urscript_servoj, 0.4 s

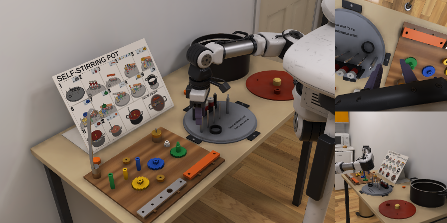R joints 47 100 -74 127 108 -96 46, 586 113 122, 0 0 -100, -59 81 0, 44. Torso joints 540. Base. Camera -193 831 835, 67 -50 -54, -63 -78 -6
servoj([0.8248, 1.7522, -1.2891, 2.2174, 1.8836, -1.6810, 0.8098])
rq_move(153)
set_torso([0.540])
set_base([0.000, 0.000, 0.0000])

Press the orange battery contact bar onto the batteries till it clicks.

servoj([0.7475, 1.7279, -1.2599, 2.2817, 1.8940, -1.6908, 0.6364])
